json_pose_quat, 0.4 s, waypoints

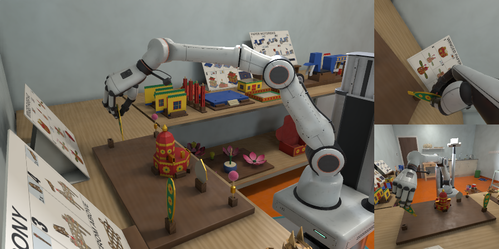R 636 -518 173, 6 -42 -91, 100 -3 7, 0, tips 22 56 176, 34 76 177, 8 74 178, -14 60 80, -31 59 72. Base. Camera 985 511 542, -50 -78 -37, -84 54 0
{"arm": {"position": [0.636, -0.518, 0.173], "rotation": [0.174, 0.706, 0.675, -0.127], "gripper": 0.000, "thumb": [0.022, 0.056, 0.176], "index": [0.034, 0.076, 0.177], "middle": [0.008, 0.074, 0.178], "ring": [-0.014, 0.060, 0.080], "little": [-0.031, 0.059, 0.072]}, "base": [0.000, 0.000, 0.000]}

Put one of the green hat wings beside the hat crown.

{"arm": {"position": [0.599, -0.494, 0.141], "rotation": [-0.010, 0.729, 0.681, 0.065], "thumb": [0.023, 0.073, 0.170], "index": [0.032, 0.069, 0.175], "middle": [0.008, 0.066, 0.174], "little": [-0.030, 0.059, 0.073]}}
